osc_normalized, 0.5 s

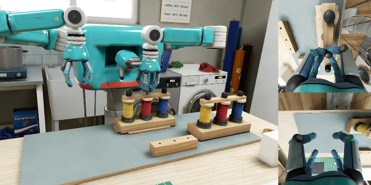R 340 -250 227, -1 -1 -100, 70 71 -1, 60, tips 0 -37 123, 36 0 123, 0 37 123, -36 0 123. L 345 25 181, 0 0 -100, -71 -71 0, 10, tips 0 17 122, 4 0 122, 0 -6 121, -21 0 123. Base. Camera 1123 -358 422, -88 39 -28, 39 92 5

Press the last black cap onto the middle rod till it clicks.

[0.000, 0.000, 0.000, 0.000, 0.000, 0.000, 0.05, 0.000, 0.000, 0.000, 0.000, 0.000, 0.000, 0.000, 0.000, 0.000, 0.000, 0.000, 0.000, -0.001, 0.000, -0.079, 0.000, 0.000, 0.000, 1.00, 0.000, 0.000, 0.000, 0.000, 0.000, 0.006, 0.000, 0.000, 0.006, 0.000, 0.000, 0.000, 0.000, 0.000, 0.000]
